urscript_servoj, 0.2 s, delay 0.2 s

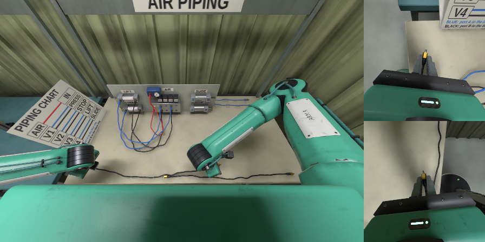R joints 82 19 -122 134 -112 101 17, 306 -161 97, 12 -49 -87, -97 -25 1, 13. L joints 70 84 -114 141 36 -91 147, 300 448 99, 10 48 -87, 98 -22 -1, 13. Torso joints 767. Base. Head 0 53. Camera 128 2 690, 60 0 -80, 0 -100 0
servoj([1.4272, 0.3394, -2.1243, 2.3400, -1.9558, 1.7587, 0.2881]) # right
rq_move(226) # right
servoj([1.2284, 1.4621, -1.9814, 2.4684, 0.6226, -1.5954, 2.5625]) # left
rq_move(225) # left
set_torso([0.767])
set_base([0.000, 0.000, 0.0000])
set_head([0.0021, 0.9258])

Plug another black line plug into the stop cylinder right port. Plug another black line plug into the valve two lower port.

servoj([1.5774, 0.3713, -2.1093, 2.3739, -1.9562, 1.7278, 0.0176]) # right
rq_move(255) # right
servoj([1.3249, 1.3411, -1.8937, 2.5075, 0.7082, -1.6746, 2.3920]) # left
rq_move(255) # left
set_torso([0.769])
